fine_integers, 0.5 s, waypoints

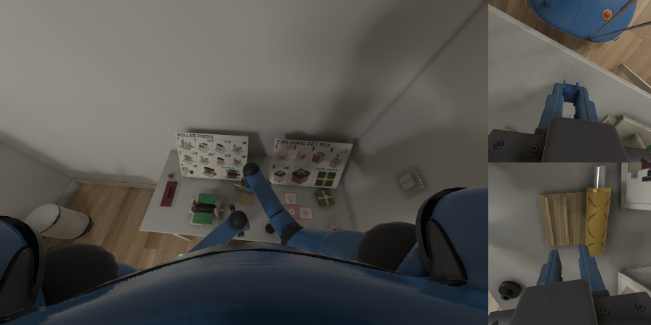R 450 -59 101, -1 0 -100, 99 -15 -1, 26. L 254 10 49, 0 0 -100, -17 99 0, 20. Base. Camera 99 -4 957, 53 -3 -85, -6 -100 0
45009,-5921,10080,-23787,-20512,114,2620,25424,956,4898,-2700,31251,2,1970,0,0,0

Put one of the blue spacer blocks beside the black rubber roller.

44997,-5913,10091,-23789,-20514,113,2620,28211,6124,13296,-11534,29236,49,26,16,-8,-3
